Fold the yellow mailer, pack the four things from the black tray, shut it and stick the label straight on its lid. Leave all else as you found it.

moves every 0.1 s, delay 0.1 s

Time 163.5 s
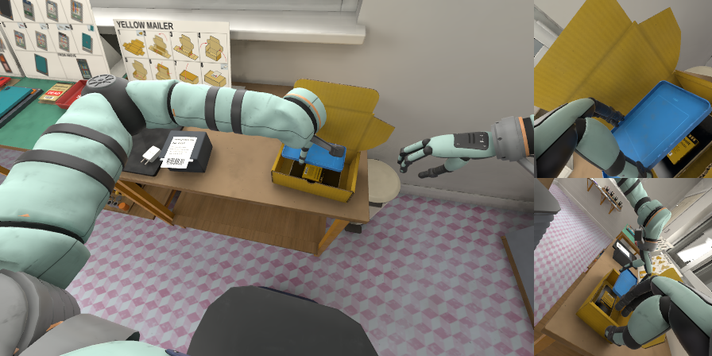C559 R569589306485599507410483539024t512521604i518557605m503558605e631552232 L521603333499600499467499406072t513503605i518418606m503418605e437551316 E514545

L503534499
L498527500
L498523500
L498522500501500499500t501481501i499510502
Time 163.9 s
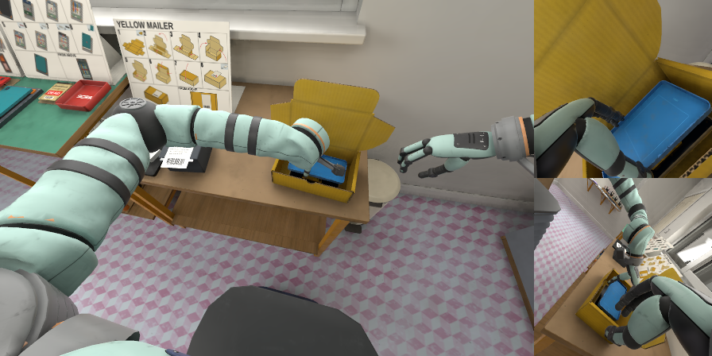C559 R569589306485599507410483539024t512521604i518557605m503558605e631552232 L523617333499600500467499406072t513503605i518418606m503418605e442561315 E514545

L498518499
L499513499
L499506499
hold
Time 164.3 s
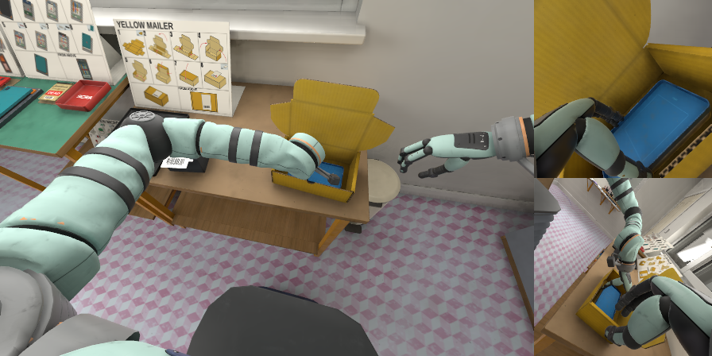C559 R569589306484599507410483539024t512521604i518557605m503558605e631552232 L523625333500600500467500406072t513503605i517418606m503419605e442566314 E514545

hold
L498499500
Lt500486501i500508501m500507500
Lt500495501i500502501m500502501
L499498499t500501500i500499500m500499500
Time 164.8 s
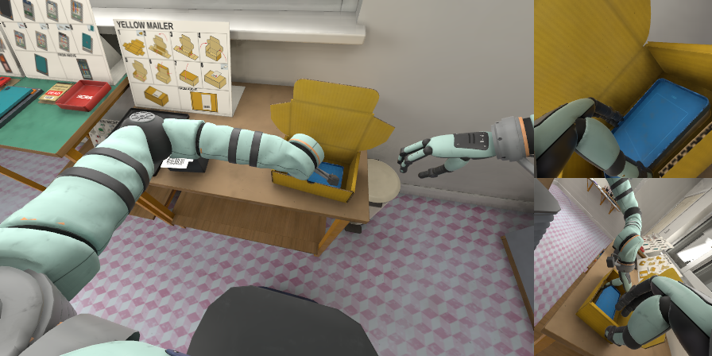C559 R569589306484599507410483539024t512521604i518557605m503558605e631552232 L523625333500600500467500406073t513504605i517418606m503419605e441567314 E514545

Li500498500m500498500
Lt500501500m500497499
Lt500501500m500497500
Lt500503500i500499500m500496500
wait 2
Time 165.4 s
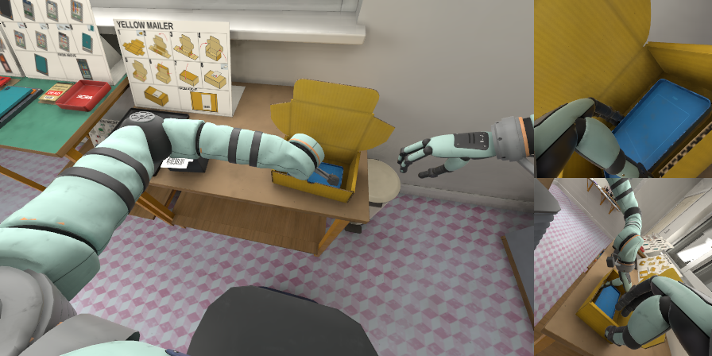C559 R569589306484599507410483539024t512521604i518557605m503558605e631552232 L523625333500600500467500406080t513508604i517417606m503414605e441567314 E514545

Lt500501500i500497499m500497500
Lt500502500i500496499
hold
Li501497499
hold
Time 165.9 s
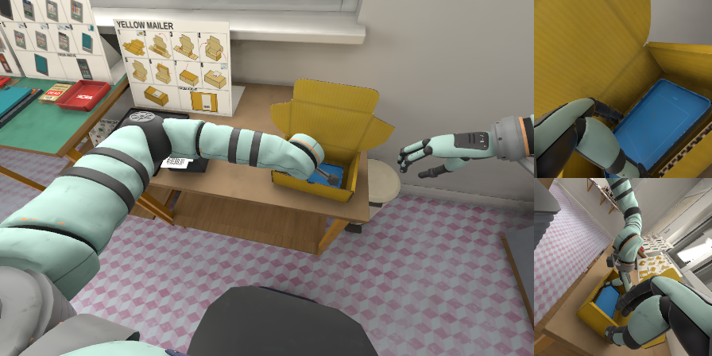C559 R569589306484599507410483539024t512521604i518557605m503558605e631552232 L523625333500600500467500406081t513510603i517413605m503411605e441567314 E514545

hold
L499497499
L499494499
L499478499
L498462498e499476506
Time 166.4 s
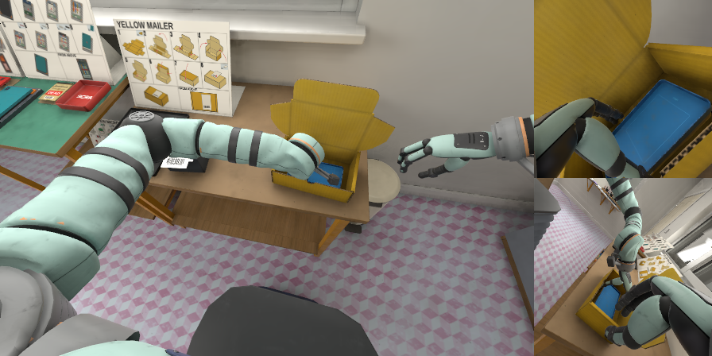C559 R569589306484599507410483539024t512521604i518557605m503558605e631552232 L523624333500600500467500406081t513510603i518412605m503411605e441566314 E514545

L496462497
L494468497
L493472497
L493474498
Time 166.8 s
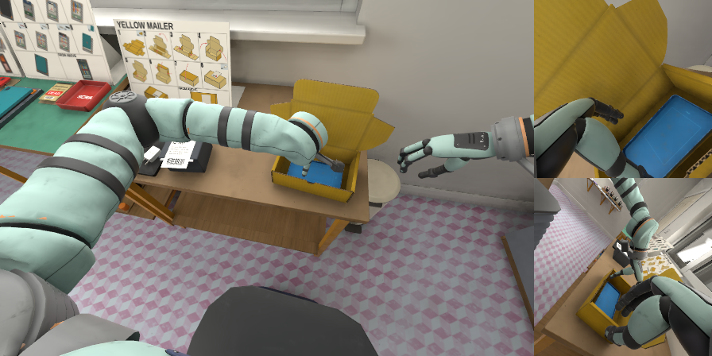C559 R569589306484599507410483539024t512521604i518557605m503558605e631552232 L522609332500600501467501406081t513510603i518412605m503411605e439557316 E514545

L495484499
hold
hold
L500498499
